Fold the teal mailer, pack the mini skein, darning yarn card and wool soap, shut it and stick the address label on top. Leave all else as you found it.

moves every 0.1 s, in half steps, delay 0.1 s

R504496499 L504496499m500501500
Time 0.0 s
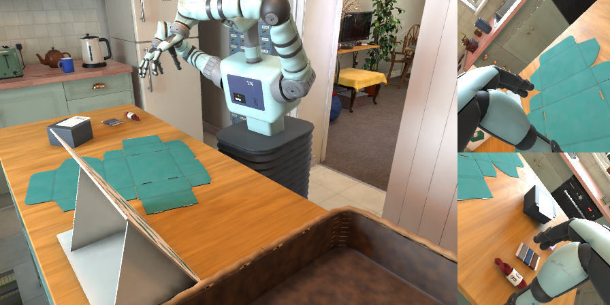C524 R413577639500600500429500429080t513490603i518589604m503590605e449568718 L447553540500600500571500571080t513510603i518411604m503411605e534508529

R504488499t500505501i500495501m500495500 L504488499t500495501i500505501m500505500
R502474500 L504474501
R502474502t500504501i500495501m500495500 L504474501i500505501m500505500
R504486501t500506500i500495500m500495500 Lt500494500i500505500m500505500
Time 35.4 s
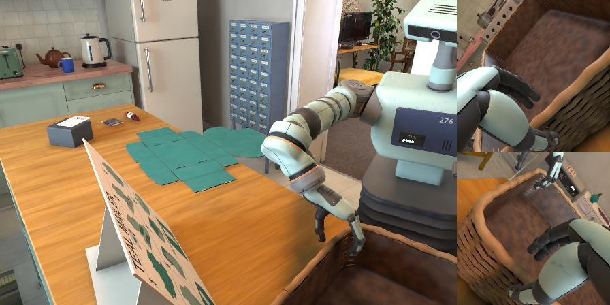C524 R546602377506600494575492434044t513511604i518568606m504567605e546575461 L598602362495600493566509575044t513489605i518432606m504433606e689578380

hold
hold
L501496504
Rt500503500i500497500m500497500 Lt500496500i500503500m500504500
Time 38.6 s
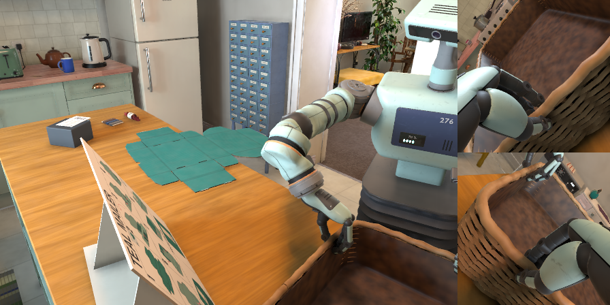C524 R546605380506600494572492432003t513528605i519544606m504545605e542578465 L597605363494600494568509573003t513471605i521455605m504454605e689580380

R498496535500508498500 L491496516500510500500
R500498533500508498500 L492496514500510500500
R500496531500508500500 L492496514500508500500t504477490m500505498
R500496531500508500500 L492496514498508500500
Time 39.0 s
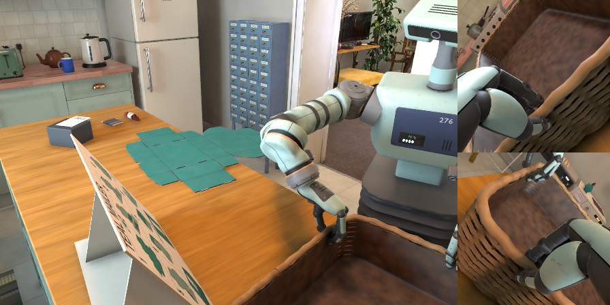C524 R546605386506600493568491427003t513528605i519544606m504545605e535582473 L595605366494600495573508568003t513471605i521455605m504455605e688581380

R500496533500508500500 L490496514498508500500
R500498533502508500500t503523491i497483492m499493496e481500530 L490496514500510500500
R500496531502508498500 L490496514500510500500
R499496529500508498500 L490496514500508500500
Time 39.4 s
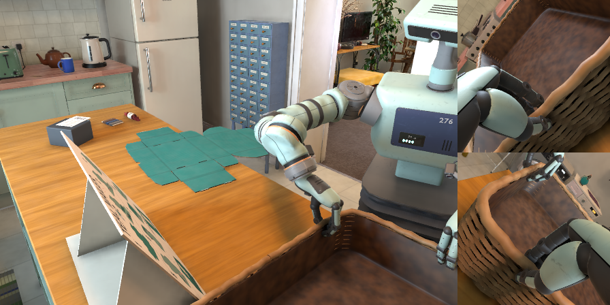C524 R545605392505600493563492422003t513528605i518544606m504545605e530583481 L593605369494600495577508563003t513471605i521455605m503454605e687581380

R500498520500504500500 Li495516492
L499496504500502502500
hold
hold
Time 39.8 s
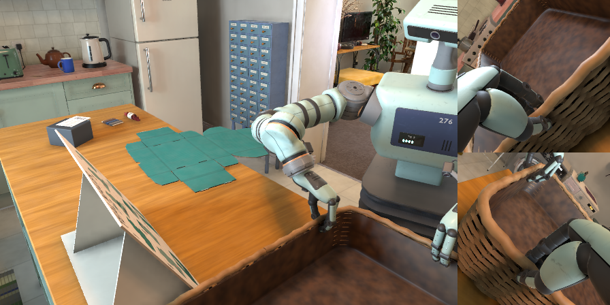C524 R545605395505600493560491421003t512528605i518544606m502545605e528583485 L592605370493600495579509561003t513471604i520455605m503454605e686582380

Rt503517494i499487494m501495498 Lt504482493i497513494m500504498
Rt501506498i500495498m500498499 Lt501494498i498504498m500501499
Rt500499500i499501500m500501500 Lt500501500i500499500m500499500
Rt499499500i497502500m500502500 Lt500501500i499498500m500498500
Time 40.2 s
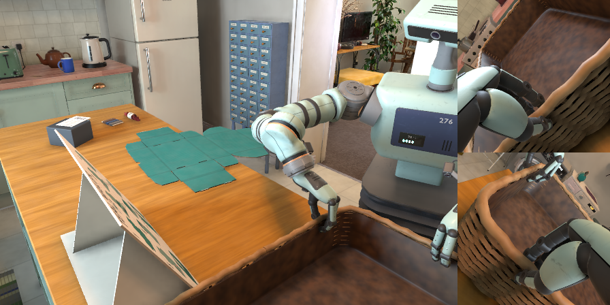C524 R545605395505600493560491421005t513527605i520544606m502545605e528583485 L592605370493600495579509561005t513472605i521455605m503454605e686582380

Rt499499500i499502500m500502500 Lt500501500i500498500m500498500
Rt500498500i499502500m500503500 Lt500502500i500498500m500497500
Rt500495500i500507500m500506500 Lt500505500i500493500m500494500
Rt500492499i499511499m500509500 Lt500507499i499491500m500492500
